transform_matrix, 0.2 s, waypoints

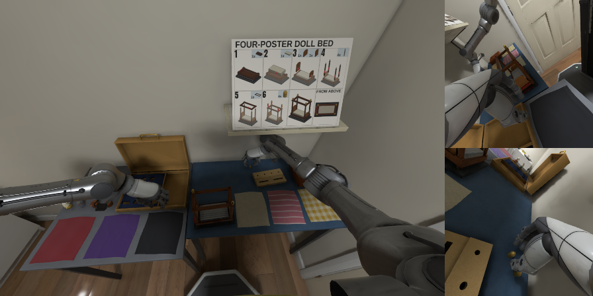R 723 -225 33, 10 -2 -99, 18 98 0, 29, tips 15 28 134, 26 73 135, 6 73 135, -11 43 71. L 430 251 167, 0 -1 -100, -3 100 -1, 28, tips 15 -29 134, 25 -73 136, 6 -73 135, -11 -74 131. Base. Head -4 45. Camera 137 -5 784, 70 -5 -71, -7 -100 0
right matrix: -0.979 0.178 0.103 0.723 0.176 0.984 -0.023 -0.225 -0.106 -0.004 -0.994 0.033; gripper: 0.029; thumb: 0.015 0.028 0.134; index: 0.026 0.073 0.135; middle: 0.006 0.073 0.135; ring: -0.011 0.043 0.071
left matrix: -0.999 -0.033 -0.001 0.430 -0.033 0.999 -0.006 0.251 0.002 -0.006 -1.000 0.167; gripper: 0.028; thumb: 0.015 -0.029 0.134; index: 0.025 -0.073 0.136; middle: 0.006 -0.073 0.135; ring: -0.011 -0.074 0.131
base: 0.000 0.000 0.000
head: -0.069 0.785

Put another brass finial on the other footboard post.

right matrix: -0.979 0.178 0.103 0.722 0.177 0.984 -0.023 -0.224 -0.105 -0.004 -0.994 0.028; gripper: 0.026; thumb: 0.015 0.031 0.134; index: 0.026 0.072 0.135; middle: 0.006 0.072 0.135
left matrix: -0.999 -0.033 -0.002 0.430 -0.033 0.999 -0.005 0.251 0.002 -0.005 -1.000 0.167; index: 0.025 -0.074 0.135; ring: -0.011 -0.074 0.132
